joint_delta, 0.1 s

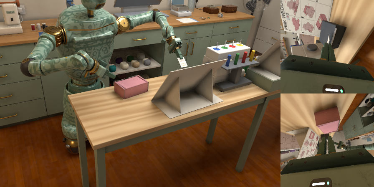R joints 91 47 -60 98 -88 79 -66, 583 -103 905, 3 80 -60, -100 4 0, 7. L joints 52 99 -38 123 72 -37 -43, 579 417 891, 81 -13 -57, -56 10 -82, 0. Torso joints 137. Base. Camera 1584 -719 1515, -66 54 -52, 61 79 5

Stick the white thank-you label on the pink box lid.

R499499499498500500498501 L543565457554505518531499 T501 B500500500
